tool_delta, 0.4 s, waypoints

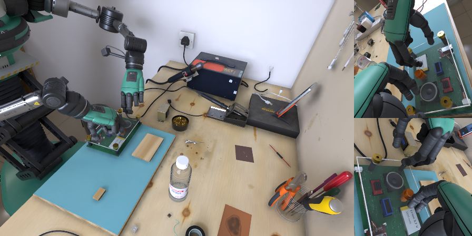R -194 497 492, 1 100 -1, 89 -1 46, 49, tips 15 15 124, 23 78 126, 6 80 125, -10 40 66, -21 39 59. L -140 470 610, 0 100 -1, 0 1 100, 27, tips 15 -26 125, 24 -68 125, 6 -67 125, -10 -40 66, -21 -39 59. Base. Camera 558, 5 64 77, 100 -7 0

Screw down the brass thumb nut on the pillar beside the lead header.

R499499509502500500506t500496500i500503500m500499500r500500500l500500500 L515504501500500464501t500500500i500500500m500500500r500500500l500500500 B501500500
